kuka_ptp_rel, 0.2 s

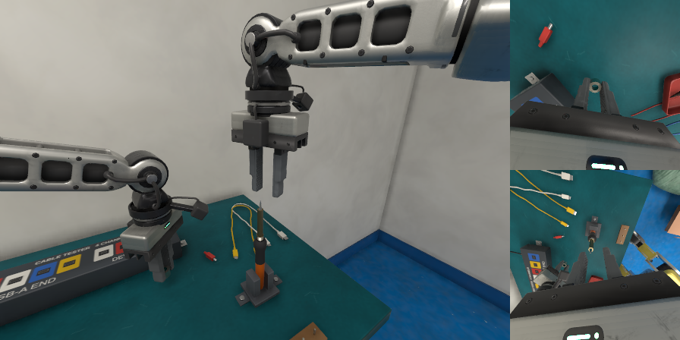R joints 133 7 -114 68 -45 92 -93, 461 -20 238, 1 0 -100, -57 -82 0, 30. L joints 120 36 -124 98 -67 73 130, 463 182 55, 0 0 -100, -98 18 0, 20. Torso joints 232. Base. Camera 133 1 386, 94 0 -34, 0 -100 0

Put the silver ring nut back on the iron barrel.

R: PTP_REL {A1 2.61, A2 5.98, A3 -1.27, A4 5.04, A5 -0.03, A6 0.49, A7 -1.62}
L: PTP_REL {A1 3.31, A2 -2.84, A3 2.50, A4 -2.42, A5 4.22, A6 4.11, A7 3.20}
L: GRIP(0.0)
SET_torso({t1 1.0})
